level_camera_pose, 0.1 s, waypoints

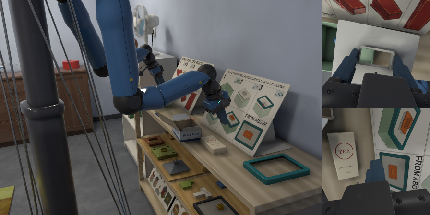R 238 407 1075, 36 91 23, 81 -42 41, 0. L -11 378 1608, 37 92 12, 32 0 -95, 71. Base. Camera 520, -1 30 95, 100 4 0
R559602519536591523581458541000 L497595652537592512532500405071 B500500500

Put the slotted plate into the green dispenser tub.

R559602519536591523580458542001 L491593671538592511530499405061
